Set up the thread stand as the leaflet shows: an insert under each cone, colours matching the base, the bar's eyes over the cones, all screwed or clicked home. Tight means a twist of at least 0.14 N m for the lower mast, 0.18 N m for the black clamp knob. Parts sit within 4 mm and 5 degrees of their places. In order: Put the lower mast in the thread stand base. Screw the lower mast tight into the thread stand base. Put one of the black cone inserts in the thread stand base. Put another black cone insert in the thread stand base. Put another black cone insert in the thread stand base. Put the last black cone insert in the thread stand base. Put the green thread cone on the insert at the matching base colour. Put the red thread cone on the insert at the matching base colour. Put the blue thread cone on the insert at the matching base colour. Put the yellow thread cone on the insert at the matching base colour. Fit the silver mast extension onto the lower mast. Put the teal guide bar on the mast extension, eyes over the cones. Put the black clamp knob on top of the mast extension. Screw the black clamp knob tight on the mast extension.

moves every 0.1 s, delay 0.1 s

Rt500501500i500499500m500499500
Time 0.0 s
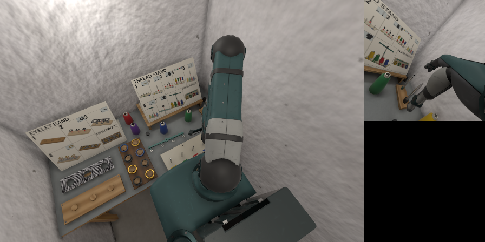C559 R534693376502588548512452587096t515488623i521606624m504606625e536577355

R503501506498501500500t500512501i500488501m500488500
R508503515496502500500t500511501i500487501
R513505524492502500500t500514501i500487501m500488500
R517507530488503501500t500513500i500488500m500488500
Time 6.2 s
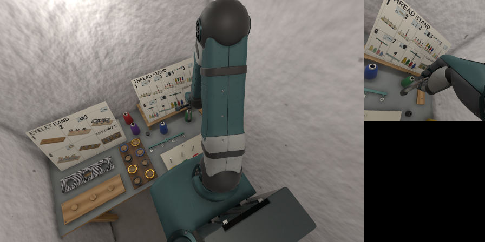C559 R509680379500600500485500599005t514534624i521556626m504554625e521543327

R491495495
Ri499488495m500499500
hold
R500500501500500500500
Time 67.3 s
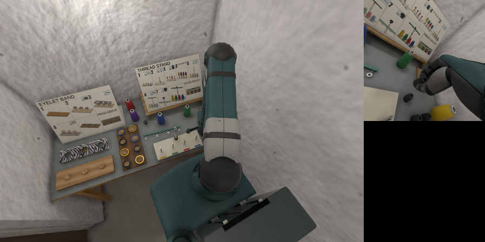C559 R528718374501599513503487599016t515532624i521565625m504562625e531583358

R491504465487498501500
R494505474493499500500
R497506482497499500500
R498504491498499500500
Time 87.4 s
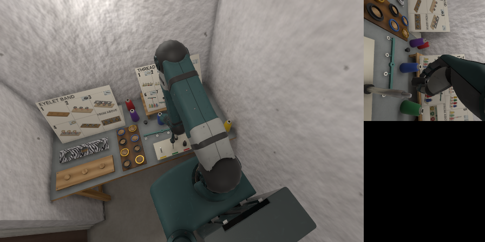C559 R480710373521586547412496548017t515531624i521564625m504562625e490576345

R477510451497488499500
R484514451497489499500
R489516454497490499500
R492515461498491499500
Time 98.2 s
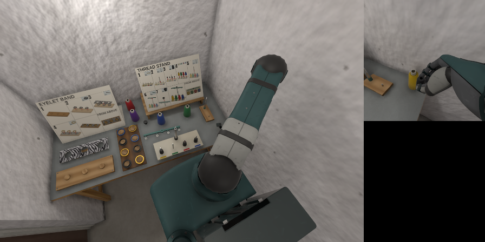C559 R570711365479582553593500537016t515531624i522563625m504562625e570586348

R504493498
R502498499
R501500500500500500500
hold
hold
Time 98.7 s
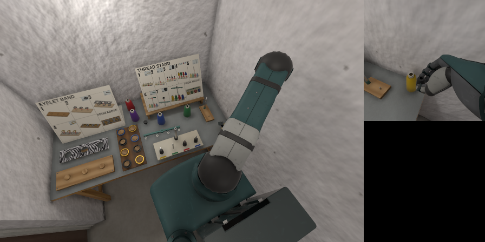C559 R571709364479582553593500536016t515531624i522563625m504562625e570584346

R500495500e500496500
R500487500e500487500
R500480500e500480500
R500476500e500477500
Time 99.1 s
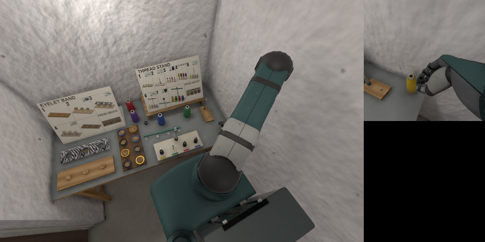C559 R571709364479582554593500536016t515531624i522563625m504562625e570584346

R500477500e500477500
R500482500e501483501
R500490500
hold
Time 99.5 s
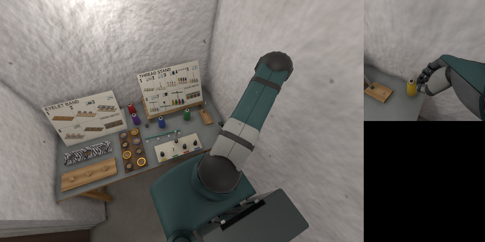C559 R571710365479582553593500536016t515531624i522563625m504562625e570584347

hold
hold
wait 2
B500500502
B500500507
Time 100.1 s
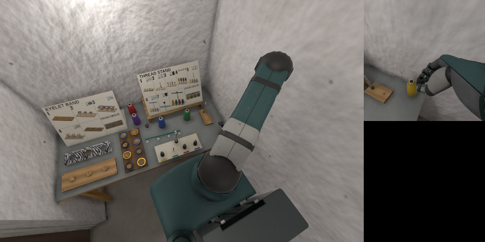C559 R571709364479582553593500536016t515531624i522563625m504562625e570584346

Ri499490497m501497499 B500500514
B500500522
R499500500 B500500529
B500500535
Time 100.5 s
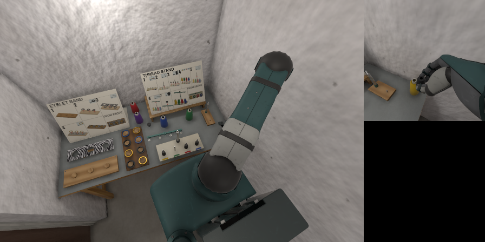C559 R571709365479582553593500536016t515531624i522563625m504563625e569584347

B500500541
B500500548
B500500554
B500500559
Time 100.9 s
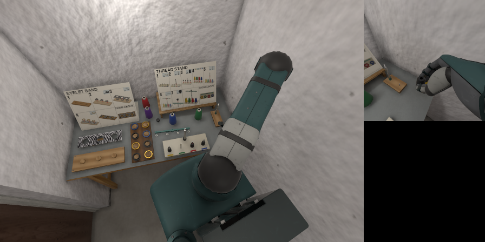C559 R571709365479582553593500536016t515531624i522563625m504563625e570584346

B500500563
B500500568
R499499500 B500500573
B500500576
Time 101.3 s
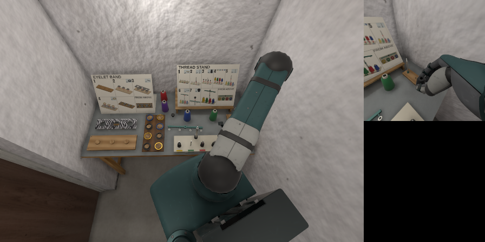C559 R571709364479582553593500536016t515531624i522563625m504563625e568584347

B500500579
B500500581
B500500582
B500500584
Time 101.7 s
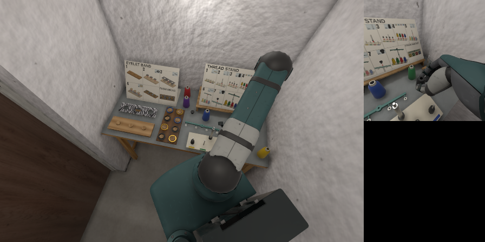C559 R571709364479582553593500536016t515531624i522563625m504563625e567584348

B500500585
B500500584
Rt503512497 B500500584
B500500583
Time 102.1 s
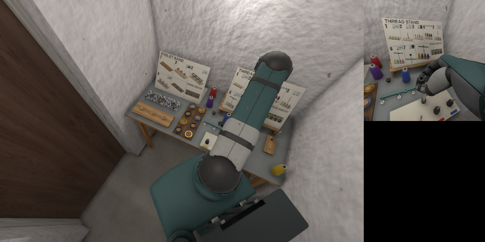C559 R571709364479582553593500536016t515531624i522563625m504563625e567584348

B500500581
B500500578
B500500575
B500500572
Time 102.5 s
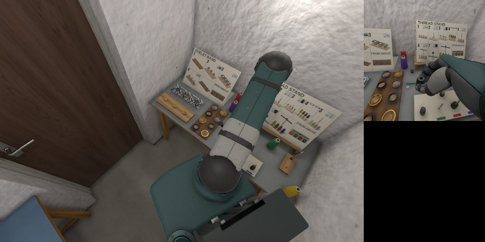C559 R571709364479582553593500536017t516531624i521563625m504562625e568584347

B500500567
B500500563
R500500500 B500500558
B500500552
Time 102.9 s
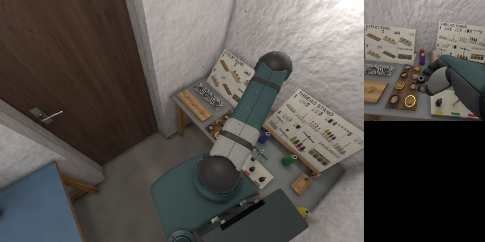C559 R571709364479582553593500536017t516531624i521563625m504562625e568584347

B500500546
B500500540
R500500500 B500500534
B500500527
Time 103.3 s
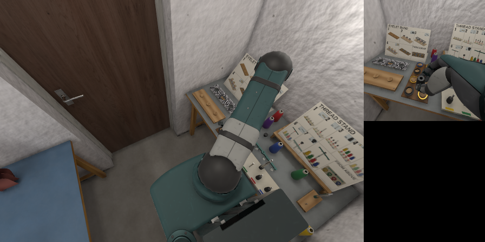C559 R571709364479582553593500536016t516531624i521563625m504562625e569584347

B500500520
R501500500 B500500513
hold
B506500498
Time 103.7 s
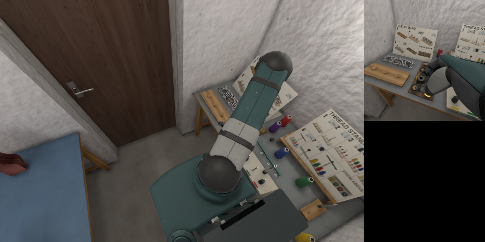C559 R571709364479582553593500536017t516531625i521563625m504562625e570584346

B518500489
B533499480
B545499473
R500501502 B554498470
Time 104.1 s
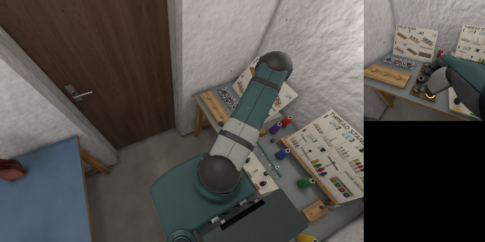C559 R571709365479582554593500536017t516531625i521563625m504562625e569584349

B559498467
B558498467
B554498470
B546499474
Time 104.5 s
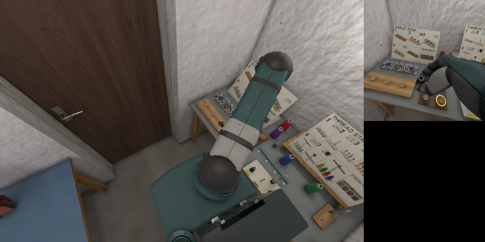C559 R571709364480582553593500536017t516531625i521563625m504562625e570584348

B535499481
B521500488
R500499498t501512496 B508500495
B501500492
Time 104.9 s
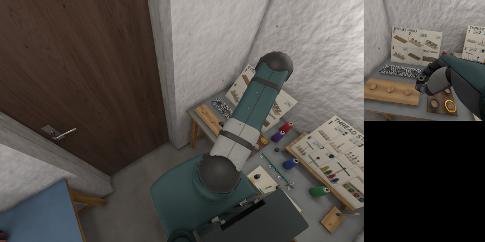C559 R571709364480582553593500536017t516531625i521563625m504562625e571584345

B499500482
B499500470
B500500460
R501500500 B500500450
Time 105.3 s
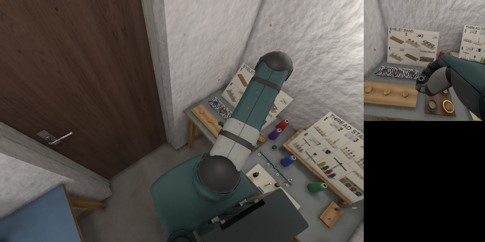C559 R571709364479582553593500536017t516531624i521563625m504562625e572584346

B500500442
B500500436
B500500430
B500500426
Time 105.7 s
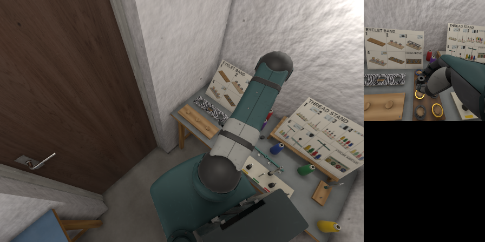C559 R571709364479582553593500536017t516531624i521563625m504562625e573584345

R501500499 B500500423
B500500421
R500500500500500500500 B500500420
R500500500 B500500422
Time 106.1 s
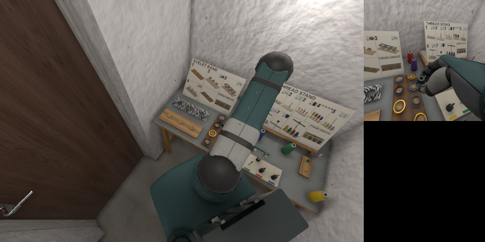C559 R571709364480582553593500536017t516531624i521563625m504562625e573584345

B500500425
B500500429
B500500435
B499500441
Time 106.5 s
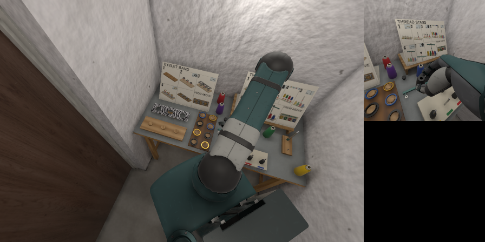C559 R571709364480582553593500536017t516531624i521563625m504562625e572584345

B499500450
B500499459
R499500500 B501500469
B500500479
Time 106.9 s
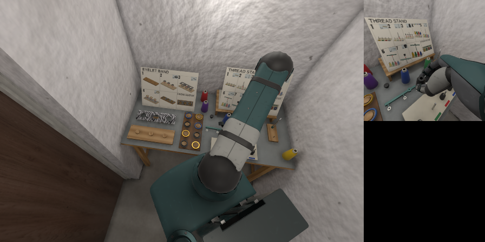C559 R571709364480582553593500536017t516531624i521563625m504562625e571584346

B500500490
hold
hold
hold
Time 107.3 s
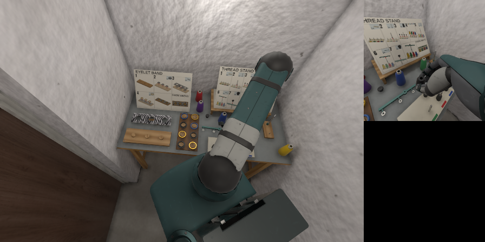C559 R571709364479582553593500536017t516531624i521563625m504562625e570584347

R502510494499501500500 B500500500
R505521488499502500500
R507530483499503499500
R508536481498503499500
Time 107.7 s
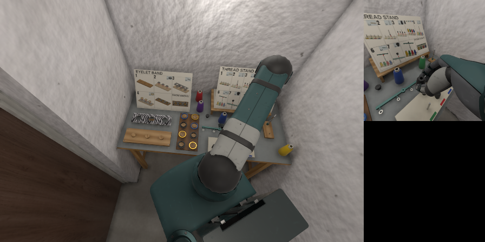C559 R572715361481583553594500534017t516531624i521563625m504562625e575593347

R507536481497503499500
R506531484498503499500
R504524489
R502517493499501500500
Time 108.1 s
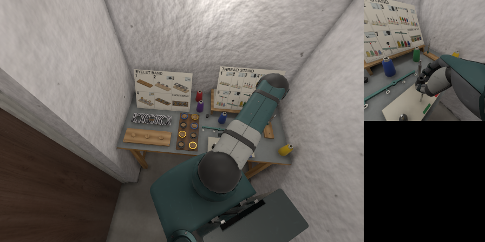C559 R575730354484584551596500530017t516531624i521563625m504562625e580609346

R501509496
R501503499
R501500500
hold
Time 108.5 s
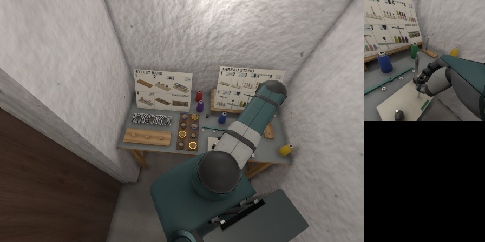C559 R575734353485585551596500529017t516531624i521563625m504562625e581611345

R500500499
R500504498500500499500
R500509497
R500512498
R500514499
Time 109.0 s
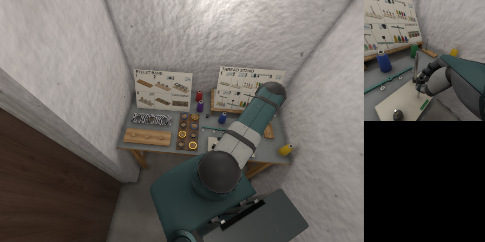C559 R575736352485585551596499529017t516531624i521563625m504562625e581615345

R500521500
R500528500
R500530499
R500529499
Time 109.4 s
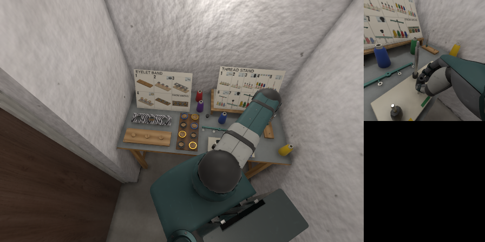C559 R576746352485585551596499529017t515531624i521563625m504562625e580625344

R500523499
R500515499
R500507499
hold
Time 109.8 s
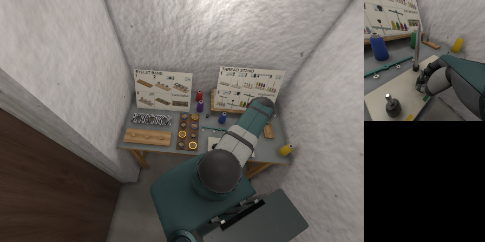C559 R576755352486585551596499529017t515531624i521563625m504562625e580632343

hold
Rt501509498i499492497m500498499
Rt500503499i500497499m500499500
Rt500499500i500501500m500501500
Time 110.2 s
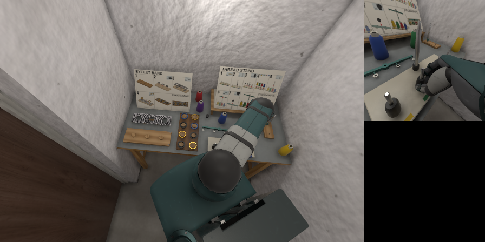C559 R576755352486585551596499529017t516530624i521563625m504562625e580632343

Rt500497500i500503500m500504500
R500500500t500495500i500505500m500506500
Rt500494500i500506500m500507500
hold
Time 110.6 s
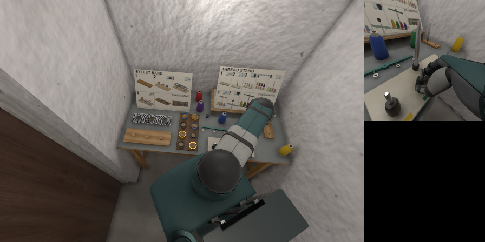C559 R576755352485585551596499529027t516526624i522568625m504568625e580632343

Ri500502500
hold
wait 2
R502491495500501500500
R503481489500503500500t500493500i499506500m500506500
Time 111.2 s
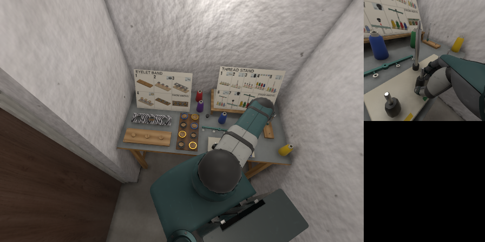C559 R576755351486585551596499529032t516523624i522570625m504570625e580631343

R505470483500505500500t500488500i499512500m500512500
R509462483500506500500
R518460494500506501500
R527464507499506502500
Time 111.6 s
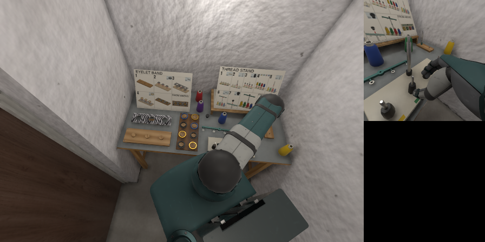C559 R579741345489585551598499521053t515513624i521581625m504581625e587617340

R535474519499505503500
R540484527498503503500
R541492531499502502500
R541496533499502502500
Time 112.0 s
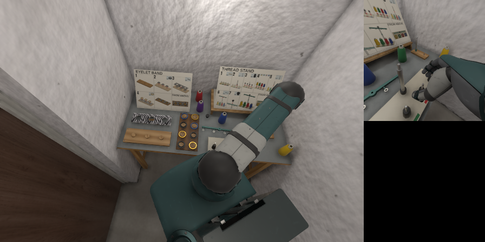C559 R594731355489586550599504515055t515512624i521582625m504582625e589601337

R541499534500502501500
R540500534502502499500
R539501535503501498500
R537502536503500498500
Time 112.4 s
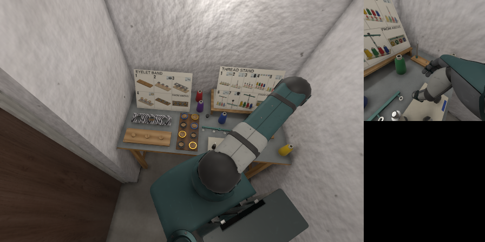C559 R611731370490585552599504513055t515512624i521582625m504582625e589599336

R533502536503500498500
R530501535503500498500
R523501532502499498500
R515501529502498498500
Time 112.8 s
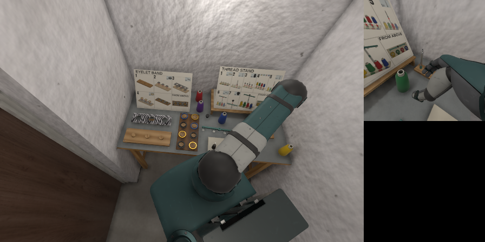C559 R625732386492583556599501513055t515512624i521582625m504582625e588604338

R507502522501498499500
R503504515
R501503508500499500500
hold
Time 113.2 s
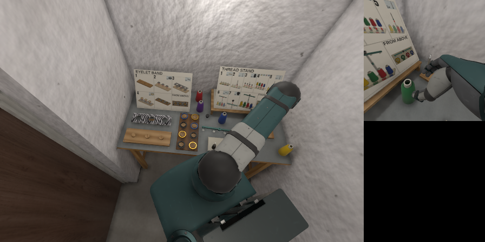C559 R628733395491582556599500516055t515512624i521582625m504582625e587607339

hold
hold
R499507503
R498514508500499500500
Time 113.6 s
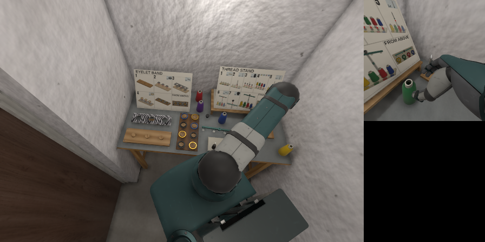C559 R628734396491582556599500516055t515512624i521582625m504582625e587609340

R497519512500498500500
R497521513500498499500
R497521513500498499500
R497518512500498500500
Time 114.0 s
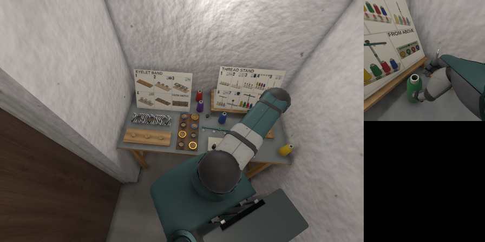C559 R626743401489582556598500519055t515512624i521582625m504582625e585619341

R498514509
R499509506
R500504503
hold
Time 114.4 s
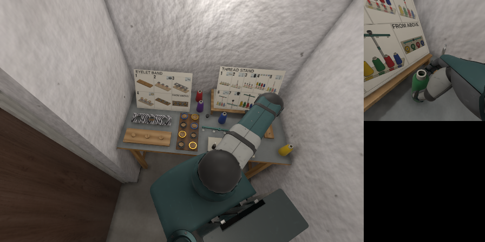C559 R626747404488582556598500521055t515512624i521582625m504582625e583624342

hold
Rt500506500i500495500m500495500
hold
Ri500495500
Rt500504500i500495500m500495500
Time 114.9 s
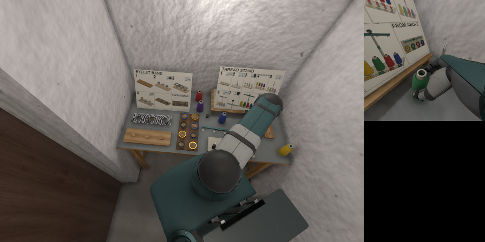C559 R626747404488582556598500520047t516516624i521578625m504578625e583624342

Rt500504500i500495500
Ri500495500m500496500
Rt499500500i501500500m499500500
Rt500506499i500497499m500499499
Rt500512498i500493499m500497499
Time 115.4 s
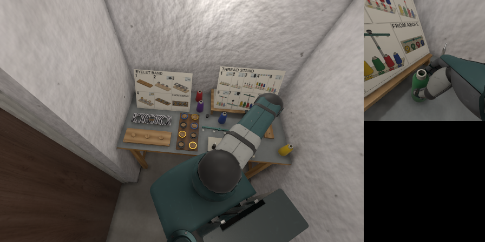C559 R626747404488582556598500520042t515517624i521575625m504575625e583624342

Rt501516497i500490498m500495499
hold
Rt501515497i500489498m500494499
hold
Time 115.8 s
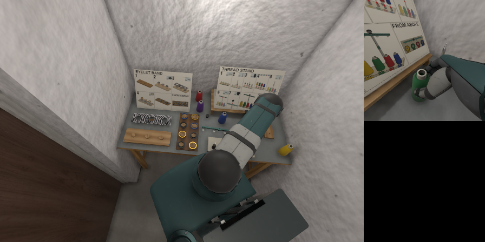C559 R626747404488582556598500520039t515520624i522573625m504574625e583624342

hold
R499489499i499490498
R497478497
R489471490500499500500
R480468481499499500500
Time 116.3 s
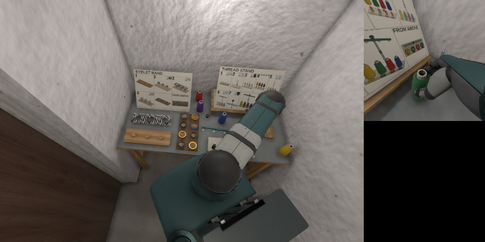C559 R625741403488582556598500520039t515520624i521573625m504574625e584615342

R477468472
R477471466498500501500
R478475461497501502500
R480477459497502502500
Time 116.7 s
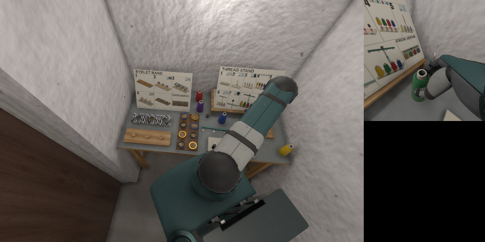C559 R616728390488583554598501520039t515520624i521573625m504574625e584597340

R481480458498503501500t502516497
R481482456498503501500
R479485456498503501500
R476489457498503501500
